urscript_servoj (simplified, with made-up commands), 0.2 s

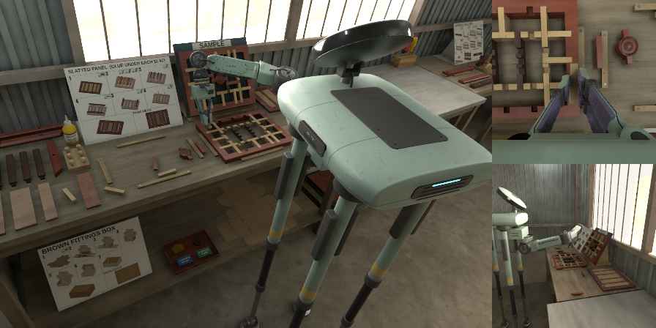R joints 14 105 -86 84 -53 106 -114, 621 258 92, -42 -6 -91, -16 99 1, 13. Torso joints 579. Base. Camera -547 612 861, 70 -34 -63, -35 -93 11
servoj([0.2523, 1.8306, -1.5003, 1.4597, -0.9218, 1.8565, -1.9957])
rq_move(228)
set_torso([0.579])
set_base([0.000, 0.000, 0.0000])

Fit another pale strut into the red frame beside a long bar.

servoj([0.3246, 1.8514, -1.5370, 1.4378, -0.9291, 1.8831, -2.1183])
rq_move(255)
